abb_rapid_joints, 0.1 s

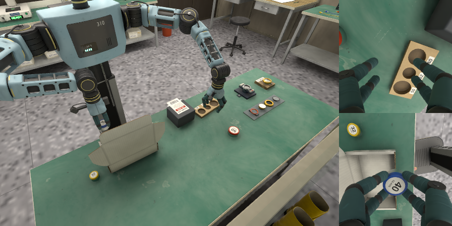R joints 91 52 -107 131 -101 77 90, 343 -152 171, 0 0 -100, -98 18 0, 22, tips 19 -19 130, 19 19 131, -19 20 131, -19 -20 131. L joints 88 48 -122 65 104 -60 31, 536 385 80, -1 0 -100, -95 -30 0, 60, tips 19 38 131, 19 -38 131, -19 -38 131, -19 38 131. Torso joints 782. Base. Camera 942 -267 752, -55 46 -70, 65 76 -1
T_ROB_R: MoveAbsJ [91.1,52.1,-107.4,130.6,-100.5,77.1,90.2], vmax, fine, tool0;
T_ROB_R: g_MoveTo 22.0;
T_ROB_R: Set_thumb [19.0,-19.2,130.0];
T_ROB_R: Set_index [18.6,19.0,130.7];
T_ROB_R: Set_middle [-18.6,19.5,130.8];
T_ROB_R: Set_ring [-18.6,-20.2,131.0];
T_ROB_L: MoveAbsJ [88.3,47.8,-122.1,65.3,104.2,-59.7,31.3], vmax, fine, tool0;
T_ROB_L: g_MoveTo 60.1;
T_ROB_L: Set_thumb [18.6,38.2,131.0];
T_ROB_L: Set_index [18.6,-38.1,131.4];
T_ROB_L: Set_middle [-18.6,-38.1,131.4];
T_ROB_L: Set_ring [-18.6,38.3,131.2];
Set_torso [781.7];
Set_base [0.0,0.0,0.0];

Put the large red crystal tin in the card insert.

T_ROB_R: MoveAbsJ [91.1,52.1,-107.4,130.5,-100.5,77.2,90.0], vmax, fine, tool0;
T_ROB_R: g_MoveTo 6.8;
T_ROB_R: Set_thumb [19.0,-10.9,127.4];
T_ROB_R: Set_index [19.6,3.9,124.6];
T_ROB_R: Set_middle [-17.6,4.4,124.7];
T_ROB_R: Set_ring [-17.6,-4.4,125.0];
T_ROB_L: MoveAbsJ [88.3,47.7,-122.1,65.1,104.3,-59.7,31.3], vmax, fine, tool0;
T_ROB_L: g_MoveTo 60.6;
T_ROB_L: Set_index [18.6,-38.5,131.4];
T_ROB_L: Set_middle [-18.6,-38.5,131.4];
T_ROB_L: Set_ring [-18.6,38.4,131.4];
Set_base [-0.5,48.6,-4.8];
